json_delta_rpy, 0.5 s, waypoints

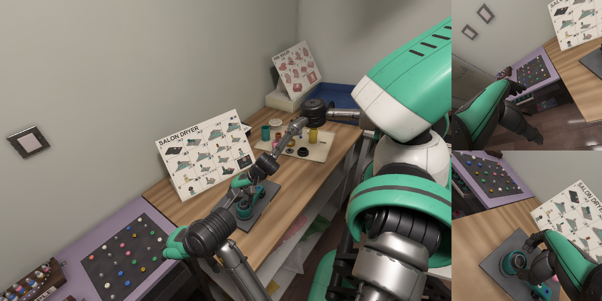R 515 100 98, -1 0 -100, 99 12 -1, 40, tips 15 19 124, 24 74 125, 6 74 125, -10 42 59, -22 40 54. L 445 429 278, 0 0 -100, -100 0 0, 96, tips 15 12 123, 21 -106 124, 4 -106 125, -13 -107 122, -28 -104 102. Base. Camera 164 602 799, 49 -64 -59, -84 -52 -15

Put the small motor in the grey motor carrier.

{"right": {"position": {"x": 0.4, "y": -0.5, "z": 8.9}, "rotation": {"roll": 0.0, "pitch": 0.0, "yaw": -0.1}, "grip": 0.43, "thumb": {"thumb_x": 0.0, "thumb_y": 0.6, "thumb_z": 0.0}, "index": {"index_x": 0.0, "index_y": 0.8, "index_z": 0.0}, "middle": {"middle_x": 0.0, "middle_y": -0.4, "middle_z": 0.0}, "ring": {"ring_x": 0.1, "ring_y": -0.8, "ring_z": 5.9}, "little": {"little_x": 0.7, "little_y": -0.8, "little_z": 4.9}}, "left": {"position": {"x": 0.0, "y": -0.1, "z": 0.0}}, "base": {"forward": 0.0, "left": 0.1, "turn_left": 0.0}}
